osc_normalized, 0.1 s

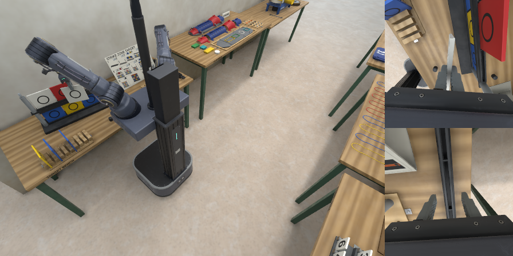R 503 -595 815, 0 0 -100, -1 -100 0, 50. L 453 287 1027, 0 0 -100, 89 -46 0, 7. Base. Camera -808 525 1825, 42 -49 -76, -75 -66 2

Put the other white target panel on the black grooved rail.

[0.000, 0.000, 0.000, 0.000, 0.000, 0.000, 0.09, 0.099, -0.123, -0.003, -0.002, 0.001, 0.097, 1.00, 0.000, 0.000, 0.000]
